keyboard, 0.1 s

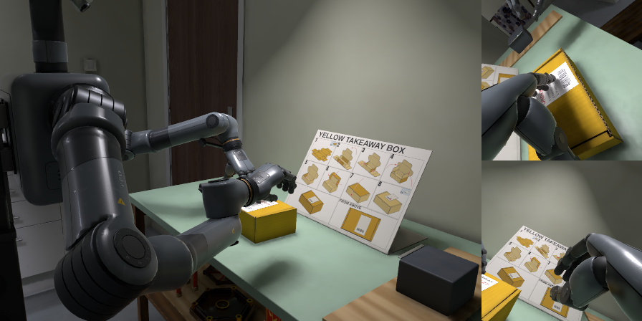R 97 290 887, 46 63 63, 54 -75 37, 17, tips 17 30 123, 25 64 125, 6 64 125, -14 64 121. L -3 373 1121, -2 100 10, -60 -9 79, 96, tips 17 36 107, 32 -134 106, 6 -136 115, -21 -135 106. Base. Camera 1261, 0 23 97, 100 -2 0

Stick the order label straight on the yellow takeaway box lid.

R> z8 thumb 0 -6 0 index 1 5 0 middle 0 5 0 ring -1 6 0 L> r11
